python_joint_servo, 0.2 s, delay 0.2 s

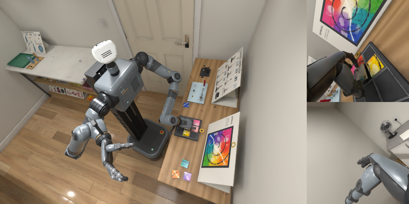R joints -15 63 62 137 -132 70 -54, 461 -399 564, 96 28 -3, 28 -96 -7, 96, tips 17 -13 122, 29 106 123, 6 107 125, -18 107 121. L joints 47 26 -80 97 12 -106 88, 511 58 35, -6 41 -91, -96 -27 -6, 25, tips 17 -18 108, 27 -75 109, 6 -45 64, -14 -43 57. Torso joints 731. Base. Camera 709 -417 1120, -42 42 -81, 85 49 -19
right.servo_j([-0.262, 1.106, 1.083, 2.392, -2.298, 1.219, -0.942])
right.gripper.move(0.096)
right.move_thumb(0.017, -0.013, 0.122)
right.move_index(0.029, 0.106, 0.123)
right.move_middle(0.006, 0.107, 0.125)
right.move_ring(-0.018, 0.107, 0.121)
left.servo_j([0.814, 0.445, -1.393, 1.690, 0.207, -1.845, 1.540])
left.gripper.move(0.025)
left.move_thumb(0.017, -0.018, 0.108)
left.move_index(0.027, -0.075, 0.109)
left.move_middle(0.006, -0.045, 0.064)
left.move_ring(-0.014, -0.043, 0.057)
torso.move(0.731)
base.move(0.000, 0.000, 0.000)

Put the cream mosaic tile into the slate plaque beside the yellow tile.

left.servo_j([0.808, 0.444, -1.388, 1.679, 0.206, -1.856, 1.552])
left.gripper.move(0.010)
left.move_thumb(0.018, -0.025, 0.106)
left.move_index(0.026, -0.067, 0.106)
left.move_ring(-0.013, -0.043, 0.057)
